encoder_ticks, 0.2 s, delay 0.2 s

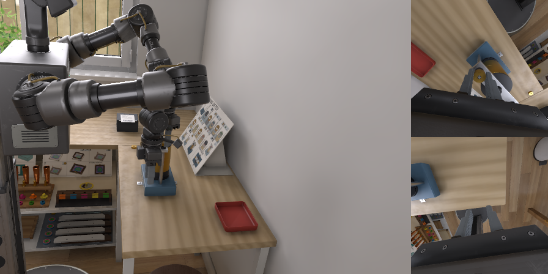R joints 109 25 -115 135 -67 0 16, 380 -181 962, 0 0 -100, 1 -100 0, 32. L joints 121 -4 -128 104 -44 22 -134, 471 23 994, 0 0 -100, -51 86 0, 25. Torso joints 754. Base. Camera 162 -1164 1556, 35 85 -39, 94 -32 13
3283,2330,744,3588,1290,2053,2236,32,3428,2006,587,3231,1546,2296,524,25,754,0,0,2048

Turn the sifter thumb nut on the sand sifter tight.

3282,2330,744,3587,1290,2053,2235,32,3434,2000,576,3231,1559,2300,379,40,754,0,0,2048
